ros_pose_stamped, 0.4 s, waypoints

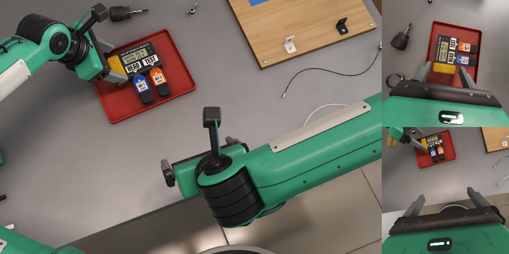R 343 216 980, 43 28 -86, 54 -84 0, 110. L 539 443 859, 30 -40 -87, -80 -60 0, 72. Camera 128 186 1740, 32 7 -94, 22 -98 1
right_pose: {position: {x: 0.3430, y: 0.2161, z: 0.9796}, orientation: {x: -0.924, y: -0.272, z: -0.257, w: 0.078}}
right_gripper: {position: 0.1100}
left_pose: {position: {x: 0.5393, y: 0.4433, z: 0.8588}, orientation: {x: 0.865, y: -0.430, z: 0.231, w: 0.116}}
left_gripper: {position: 0.0718}

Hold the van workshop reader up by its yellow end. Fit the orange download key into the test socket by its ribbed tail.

right_pose: {position: {x: 0.3431, y: 0.2162, z: 0.9795}, orientation: {x: -0.924, y: -0.272, z: -0.258, w: 0.078}}
left_pose: {position: {x: 0.5346, y: 0.4500, z: 0.9171}, orientation: {x: 0.864, y: -0.433, z: 0.228, w: 0.120}}
left_gripper: {position: 0.1098}
